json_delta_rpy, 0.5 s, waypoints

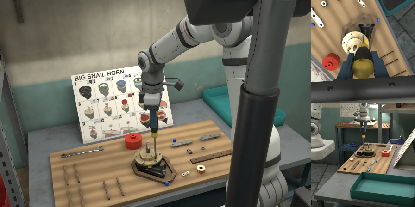R 474 112 1105, -2 -2 -100, -89 46 1, 31. Base. Camera -400 420 1704, 82 -29 -50, -34 -94 -1

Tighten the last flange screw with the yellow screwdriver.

{"arm": {"position": {"x": 0.0, "y": -0.2, "z": -2.1}, "rotation": {"roll": 0.3, "pitch": -0.2, "yaw": 62.3}, "grip": 0.20}}
